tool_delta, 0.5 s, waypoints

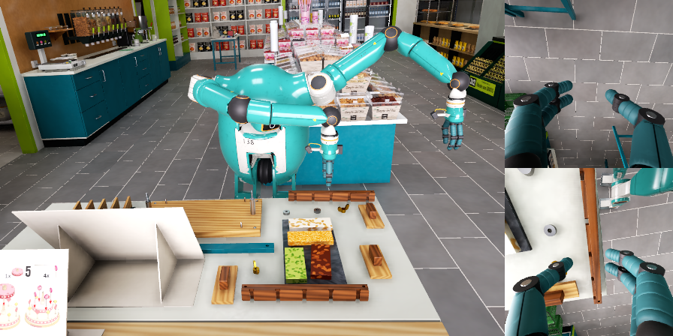R 244 602 1235, 1 100 5, 15 -5 99, 47, tips 0 -32 145, 12 32 146, -12 32 146. L 728 535 1357, 2 100 1, 6 -1 100, 48, tips 0 33 145, 12 -32 146, -12 -32 146. Base. Camera 696, -2 40 91, 100 5 0

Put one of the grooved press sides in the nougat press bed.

R500500500500500500501t500500500i500500500m500500500 L500500500500500500501t500500500i500500500m500500500 B502499530
